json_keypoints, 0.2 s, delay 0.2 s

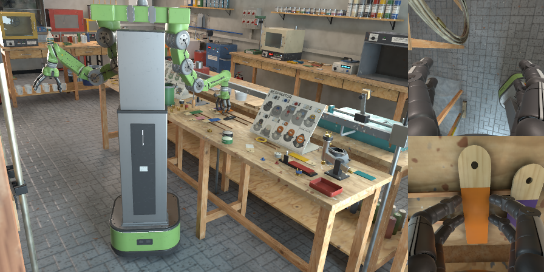R 378 -554 842, 0 0 -100, 87 49 0, 40, tips 18 -28 146, 18 28 146, -18 28 147, -18 -28 147. L 212 611 1027, 10 30 -95, 52 -83 -21, 126, tips 18 74 147, 18 -74 147, -18 -74 147, -18 74 147. Base. Camera -1992 -107 1574, 92 -12 -37, -11 -99 5
{"right": {"points": [378.1, -553.5, 962.4, 352.3, -568.1, 842.3, 404.7, -538.9, 842.5], "thumb": [18.4, -28.3, 146.5], "index": [18.4, 27.7, 146.3], "middle": [-18.4, 28.3, 146.5], "ring": [-18.4, -28.0, 146.7]}, "left": {"points": [200.7, 576.0, 1141.3, 250.3, 551.0, 1012.2, 174.0, 671.9, 1042.2], "thumb": [18.4, 74.0, 146.6], "index": [18.4, -74.1, 146.5], "middle": [-18.4, -74.1, 146.5], "ring": [-18.4, 74.1, 146.5]}, "base": [0.0, 0.0, 0.000]}

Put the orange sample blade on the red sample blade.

{"right": {"points": [377.8, -553.2, 960.1, 359.1, -564.1, 840.1, 397.2, -542.9, 840.1], "thumb": [18.4, -20.4, 144.8], "index": [18.4, 18.6, 144.5], "middle": [-18.4, 17.0, 144.0], "ring": [-18.4, -16.4, 144.0]}, "left": {"points": [200.9, 575.4, 1141.6, 250.5, 550.6, 1012.5, 174.2, 671.5, 1042.7]}, "base": [0.1, 0.2, 0.000]}
